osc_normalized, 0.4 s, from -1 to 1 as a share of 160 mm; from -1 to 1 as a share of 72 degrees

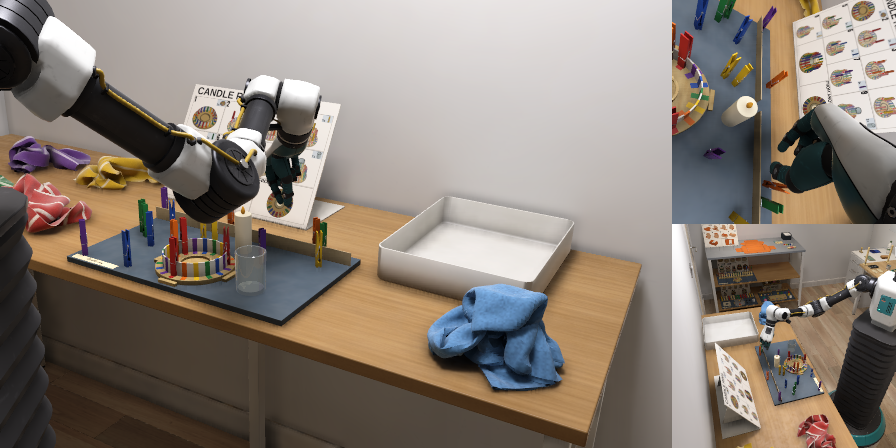R 509 -491 131, -5 -17 -98, 87 47 -13, 6, tips 15 32 124, 16 62 125, 6 44 75, -10 40 66, -22 39 60. Base. Camera -816 -521 586, 93 -5 -36, -4 -100 3

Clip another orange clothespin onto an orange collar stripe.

[0.059, -0.319, -0.067, -0.015, 0.027, -0.059, 0.89, 0.000, 0.000, 0.000, 0.000, 0.000, 0.000, 0.000, 0.000, 0.000, 0.000, 0.000, 0.000, 0.000, 0.000, 0.000, 0.000, 0.000, 0.000]
